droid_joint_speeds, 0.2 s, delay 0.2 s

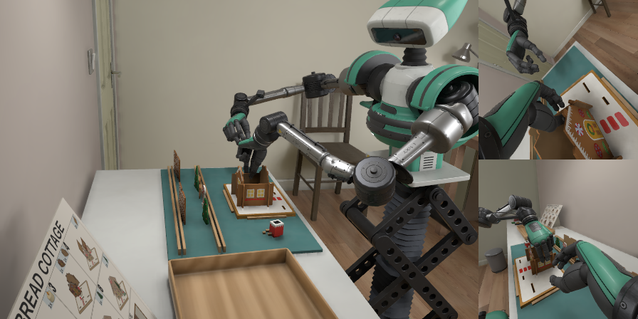R joints 54 71 -60 90 147 -58 -45, 467 -227 967, -26 65 -72, 71 63 31, 19, tips 15 30 125, 24 64 125, 6 64 125, -10 40 66, -21 39 60. L joints 56 17 -58 94 60 -67 -31, 481 -93 912, 21 -2 -98, -6 100 -3, 12, tips 15 -33 125, 24 -60 125, 7 -61 125, -10 -40 64, -22 -40 59. Torso joints 274. Base. Camera 788 1154 1387, -20 -93 -32, -98 20 5

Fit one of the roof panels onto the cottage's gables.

[0.00, 0.00, 0.00, 0.00, 0.00, 0.00, 0.00, 0.80, 0.000, 0.000, 0.000, 0.000, 0.000, 0.000, 0.000, 0.000, 0.000, 0.000, 0.000, 0.000, 0.000, 0.000, 0.000, 0.18, -0.01, 0.21, -0.01, -0.14, -0.16, 0.58, 0.81, 0.000, 0.000, 0.000, 0.000, 0.000, 0.000, 0.000, 0.000, 0.000, 0.000, 0.000, 0.000, 0.000, 0.000, 0.000, 0.000, 0.000, 0.000, 0.00]
